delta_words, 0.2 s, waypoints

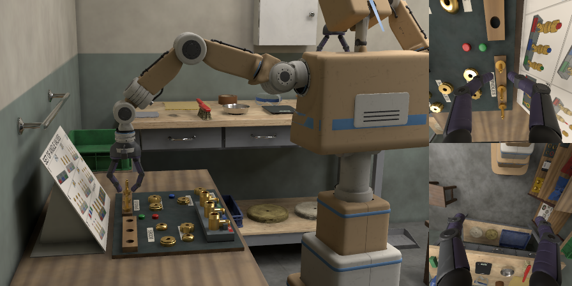R 468 156 2115, 0 100 0, -95 0 -30, 126, tips 0 -74 146, 0 74 147. L -267 509 1555, 0 100 0, -99 0 -15, 25, tips 0 21 146, 0 -21 146. Base. Camera 609, 0 23 97, 100 -1 0

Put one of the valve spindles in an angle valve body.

R right 0 tipaway 0 L down 14 open 1t500500500i500500500 B500500500
